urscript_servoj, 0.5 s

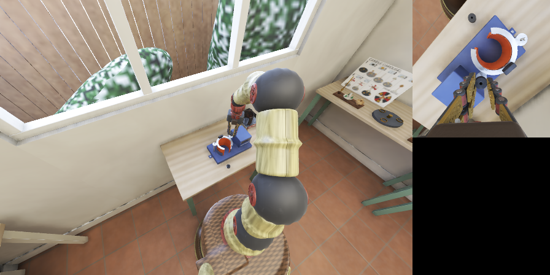R joints 24 10 37 89 0 44 -168, 538 -223 168, 1 -1 -100, 59 81 0, 23. Torso joints 257. Camera 46 161 920, 55 -23 -80, -38 -93 0
servoj([0.4150, 0.1678, 0.6399, 1.5559, -0.0002, 0.7638, -2.9281])
rq_move(211)
set_torso([0.257])

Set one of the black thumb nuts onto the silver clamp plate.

servoj([0.4148, 0.1787, 0.6487, 1.5547, -0.0002, 0.7453, -2.9278])
rq_move(229)
